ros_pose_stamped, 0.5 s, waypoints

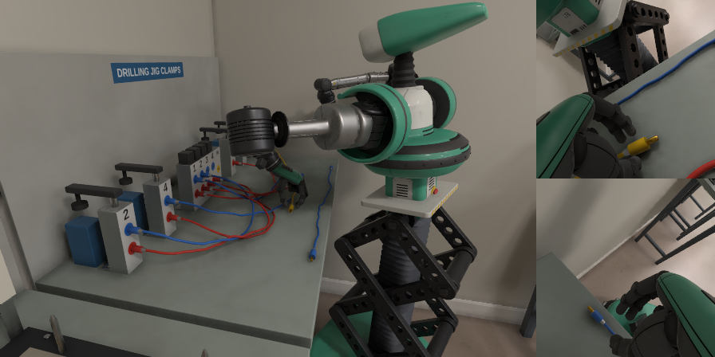R 407 -224 1007, 23 13 -96, -70 -66 -26, 25, tips 15 27 124, 23 66 125, 6 67 125, -10 40 66, -21 39 59. L 278 199 873, -1 -4 -100, 78 62 -3, 24, tips 14 -27 125, 24 -66 126, 6 -65 125, -10 -41 63, -22 -40 57. Base. Camera -299 934 1310, 64 -69 -35, -73 -68 0
right_pose: {position: {x: 0.4073, y: -0.2239, z: 1.0070}, orientation: {x: -0.909, y: 0.395, z: -0.079, w: 0.108}}
right_gripper: {position: 0.0247}
right_thumb: {thumb_x: 0.0148, thumb_y: 0.0271, thumb_z: 0.1244}
right_index: {index_x: 0.0235, index_y: 0.0663, index_z: 0.1250}
right_middle: {middle_x: 0.0064, middle_y: 0.0671, middle_z: 0.1249}
right_ring: {ring_x: -0.0100, ring_y: 0.0402, ring_z: 0.0661}
right_little: {little_x: -0.0211, little_y: 0.0391, little_z: 0.0593}
left_pose: {position: {x: 0.2780, y: 0.1988, z: 0.8727}, orientation: {x: 0.434, y: 0.901, z: -0.019, w: 0.006}}
left_gripper: {position: 0.0237}
left_thumb: {thumb_x: 0.0144, thumb_y: -0.0269, thumb_z: 0.1245}
left_index: {index_x: 0.0243, index_y: -0.0660, index_z: 0.1256}
left_middle: {middle_x: 0.0062, middle_y: -0.0652, middle_z: 0.1251}
left_ring: {ring_x: -0.0103, ring_y: -0.0407, ring_z: 0.0629}
left_little: {little_x: -0.0218, little_y: -0.0395, little_z: 0.0568}
base: {forward: 0.0000, left: 0.0000, turn_left: 0.000}

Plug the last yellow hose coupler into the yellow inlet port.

right_pose: {position: {x: 0.4074, y: -0.2239, z: 1.0070}, orientation: {x: -0.909, y: 0.395, z: -0.080, w: 0.108}}
right_thumb: {thumb_x: 0.0149, thumb_y: 0.0266, thumb_z: 0.1245}
right_index: {index_x: 0.0233, index_y: 0.0667, index_z: 0.1253}
right_middle: {middle_x: 0.0064, middle_y: 0.0671, middle_z: 0.1250}
right_ring: {ring_x: -0.0101, ring_y: 0.0402, ring_z: 0.0660}
right_little: {little_x: -0.0216, little_y: 0.0391, little_z: 0.0595}
left_pose: {position: {x: 0.2781, y: 0.1988, z: 0.8694}, orientation: {x: 0.434, y: 0.901, z: -0.020, w: 0.006}}
left_gripper: {position: 0.0243}
left_thumb: {thumb_x: 0.0150, thumb_y: -0.0274, thumb_z: 0.1244}
left_index: {index_x: 0.0233, index_y: -0.0670, index_z: 0.1257}
left_middle: {middle_x: 0.0062, middle_y: -0.0658, middle_z: 0.1252}
left_ring: {ring_x: -0.0102, ring_y: -0.0406, ring_z: 0.0665}
left_little: {little_x: -0.0213, little_y: -0.0391, little_z: 0.0591}
base: {forward: -0.0001, left: 0.0000, turn_left: 0.000}
